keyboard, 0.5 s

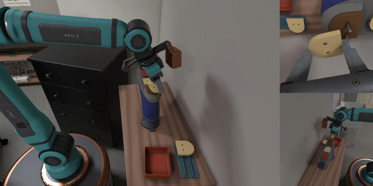R 72 390 559, 36 93 10, -28 1 96, 56. Camera 672, 0 61 79, 100 0 0

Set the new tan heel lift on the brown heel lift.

> a8 f7 w25 e5 x10
